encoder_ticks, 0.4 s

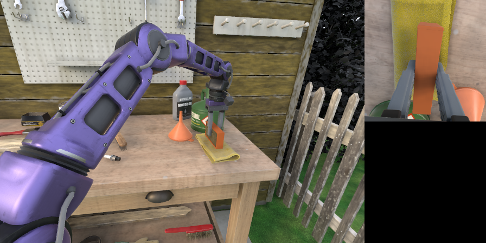R joints 38 51 -25 58 20 75 -53, 429 -492 73, 0 0 -100, 12 99 0, 28. Torso joints 70. Camera -159 -137 379, 87 -32 -36, -34 -94 2
2483,2625,1761,2706,2276,2904,1443,28,70

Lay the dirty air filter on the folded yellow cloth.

2483,2631,1763,2719,2278,2883,1441,24,70
